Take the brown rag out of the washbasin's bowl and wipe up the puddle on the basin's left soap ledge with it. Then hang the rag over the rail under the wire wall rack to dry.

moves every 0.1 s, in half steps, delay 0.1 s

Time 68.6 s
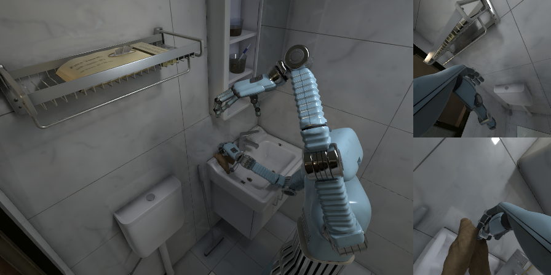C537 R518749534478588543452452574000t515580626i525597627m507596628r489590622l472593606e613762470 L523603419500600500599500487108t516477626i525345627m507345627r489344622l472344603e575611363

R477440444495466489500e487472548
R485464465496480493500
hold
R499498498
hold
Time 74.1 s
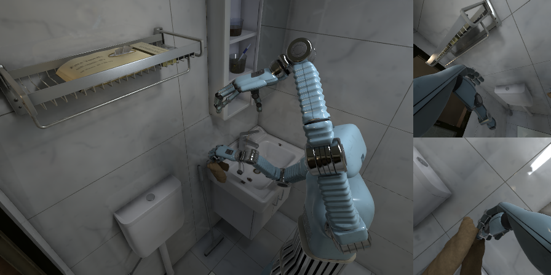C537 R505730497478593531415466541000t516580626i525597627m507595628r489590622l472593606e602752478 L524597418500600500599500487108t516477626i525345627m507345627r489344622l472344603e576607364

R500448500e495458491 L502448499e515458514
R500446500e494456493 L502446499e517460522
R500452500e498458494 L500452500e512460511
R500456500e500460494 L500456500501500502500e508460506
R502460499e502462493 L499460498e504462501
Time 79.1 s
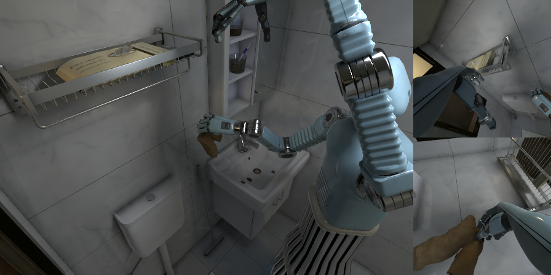C537 R493660471465566566408462489000t516580626i525597627m507595628r489590622l472593606e595691473 L523542419500600500599500487108t516477626i525345627m507345627r489344622l472344603e581552367

R476474447530480497500
R475472445530480497500
R473470445530480495500
R473470445528480496500
R474470447529480498500
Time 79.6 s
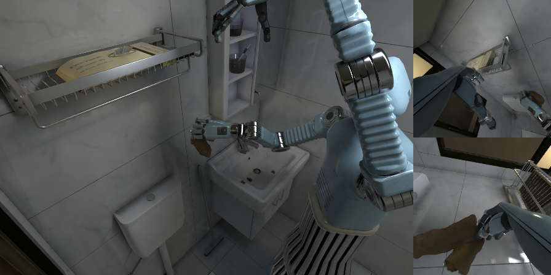C537 R485652457454546576411473462000t517581626i525598627m507596628r489590622l472593606e586684476 L523542419500600500599500487108t516477626i525345627m507345627r489344622l472344603e581552367

R476470447531480499500
R478470448531482499500
R481470451529484500500
R482470455530486502500
R485472458531488505500
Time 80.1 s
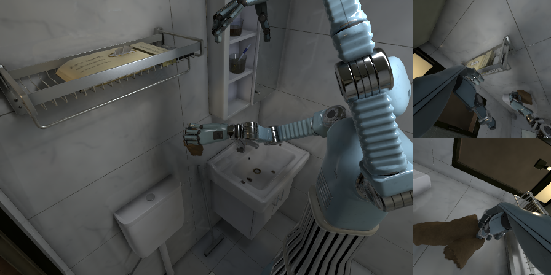C537 R479643444443526578418487444000t517581626i525598627m507596628r489590622l472593606e575674477 L523542419500600500599500487108t516477626i525345627m507345627r489344622l472344603e581552367

R490472461530490508500
R496472466530492508500
R497472470531492512500
R500472473531494514500
R503474476530498516500
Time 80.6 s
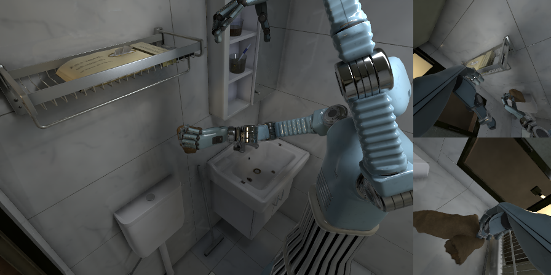C537 R475633433435495575424500435000t517581626i525598627m507596629r489590622l472593606e570667477 L523542419500600500599500487108t516477626i525345627m507345627r489344622l472344603e581552367

R506474477530498518500
R506474479531498520500
R507474481529500520500
R507474483531500520500
R507472483531500520500
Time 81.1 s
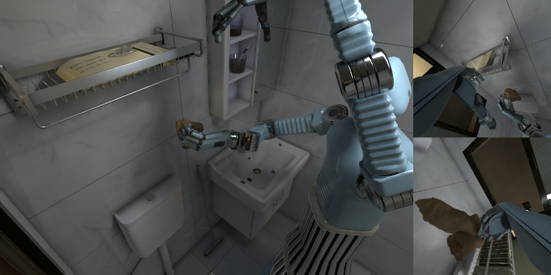C537 R477626427438465570424505435000t517581626i525598627m507596629r489590622l472593606e568665478 L523542419500600500599500487108t516477626i525345627m507345627r489344622l472344603e581552367

R507472481529500520500
R507474481531500520500
R506474484531500520500e496478514
R506472484530500518500
R506470484530498518500
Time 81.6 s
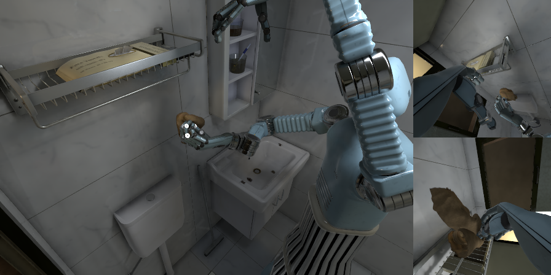C537 R479617421448435555423509437000t517581626i525598627m507596629r489590622l472593606e568661481 L523542418500600500599500487108t516477626i525345627m507345627r489344622l472344603e581552367

R506472484531498520500
R506472484531500520500
R505472488531500520500
R505470490531500520500
R506468492529500520500
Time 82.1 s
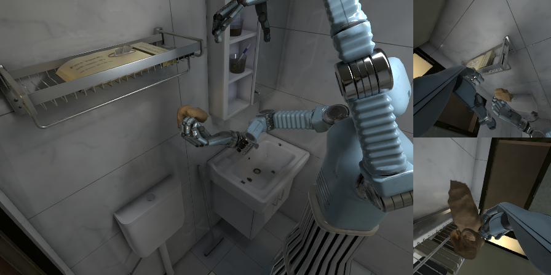C537 R481608416462413531421513440000t517581626i525598627m507596629r489590622l472593606e567655484 L523542418500600500599500487108t516477626i525345627m507345627r489344622l472344603e581552367

R504470493531500520500
R505470494531500520500
R506468498531500520500
R506470500531500520500
R507468502531500520500
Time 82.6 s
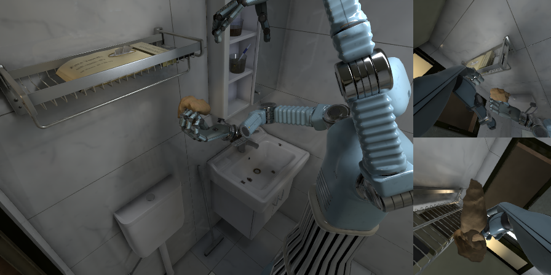C537 R483599413481402504418514444000t517581626i525598627m507596629r489590622l472593606e568648489 L523542419500600500599500487108t516477626i525345627m507345627r489344622l472344603e581552367

R505466503529500519500e508466519
R505466503529500520500e507466517
R506468500531500520500
R505468503531500520500
R505464503531500520500
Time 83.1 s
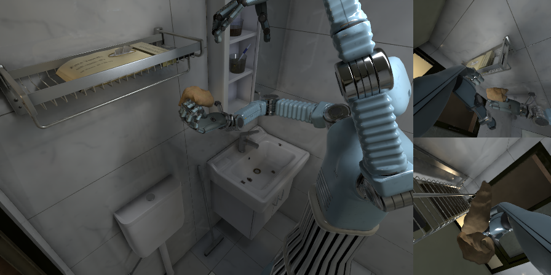C537 R486589412501404472416514448000t517581626i525598627m507596629r489590622l472593606e571640494 L523542419500600500599500487108t516477626i525345627m507345627r489344622l472344603e581552367

R507464502531500520500
R507464502531500520500
R507464502531500520500
R506462500529500520500
R506462500529500520500
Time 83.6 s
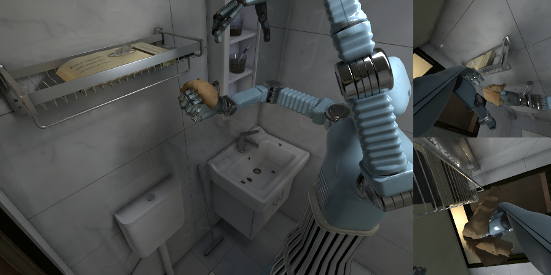C537 R488580412519418445413512452000t516581626i525598627m507596629r489590622l472593606e573624498 L523542419500600500599500487108t516477626i525345627m507345627r489344622l472344603e581552367

R504468501531500520500
R501472504531500520500
R499476504531500520500
R497480505531500520500
R495482506531500520500
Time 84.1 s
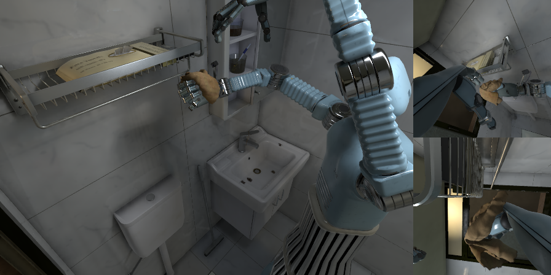C537 R489573412533443425411509455000t516581626i525598627m507596629r489590622l472593606e575606496 L523542419500600500599500487108t516477626i525345627m507345627r489344622l472344603e581552367

R495482504529500519500
R498488501518500511500
hold
R502500499
hold
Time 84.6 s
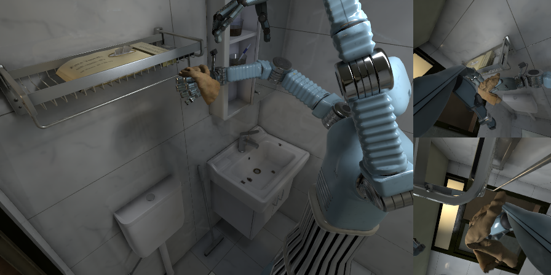C537 R489571412538460417410507456000t516581626i525598627m507596629r489590622l472593606e575597493 L523542419500600500599500487108t516477626i525345627m507345627r489344622l472344603e581552367

hold
hold
R488498510498502501500
R476498524
R471500530498500501500
R473500529
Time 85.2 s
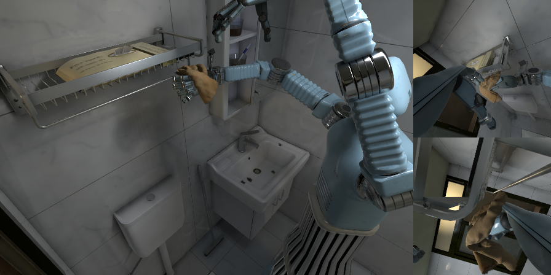C537 R485571416538459417410506456000t516581626i525598627m507596629r489590622l472593606e574598492 L523542419500600500599500487108t516477626i525345627m507345627r489344622l472344603e581552367

R475500526498500501500
R474500525498500499500
R477500521493500496500
R482502518488500493500
R489504512482500489500
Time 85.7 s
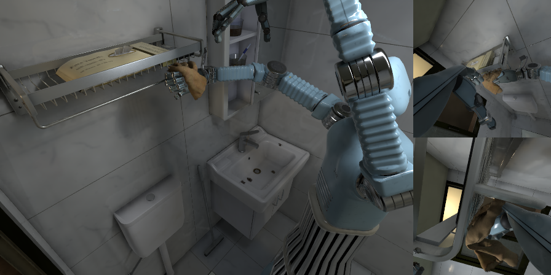C537 R478571423537455419410506456000t516581626i525598627m507596629r489590622l472593606e569600489 L523542419500600500599500487108t516477626i525345627m507345627r489344622l472344603e581552367

R493504506475502485500
R488510510471502481500
R485510513471500480500
R484508515471500480500
R486506515471498481500t501515494i498490497m499492496
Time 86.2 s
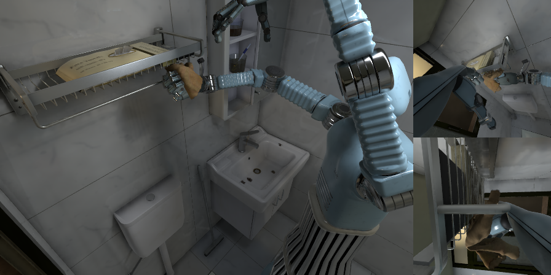C537 R475572426527431433411509455000t516581626i525598627m507596629r489590622l472593606e569606491 L523542419500600500599500487108t516477626i525345627m507345627r489344622l472344603e581552367

R488504510472498483500t501511496i499492498m499493497
R490502507474500483500t501508497i499494498m500494497
R493502506484500490500t501509497i499493498m500493497
R499500502495500497500i499492498
Rt501510496
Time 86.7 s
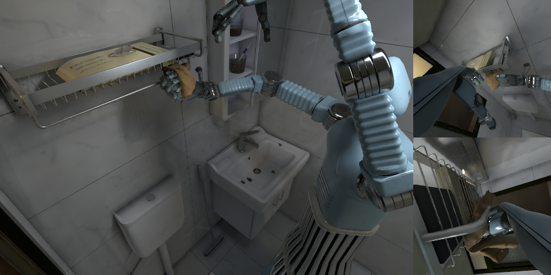C537 R471572430518416449413511452000t516581626i525598628m507596629r489590622l472593606e569612492 L523542418500600500599500487108t516477626i525345627m507345627r489344622l472344603e581552367

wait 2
Rt501512495i498491497m499492497
Rt501513495
Rt501514494i498490497
Rt501515494i498489497m500491497
Rt501516493
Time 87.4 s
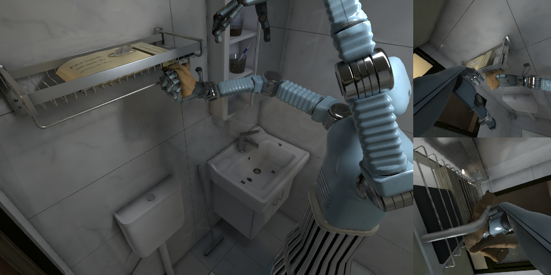C537 R471572430518416449413511452000t516581626i525598628m506595629r489590622l472593606e569612492 L523542418500600500599500487108t516477626i525345627m507345627r489344622l472344603e581552367

Rt502518492i498488496m500490496
Ri498487496
R498500501492500494500
R496500501481500485500
R494504502473500481500
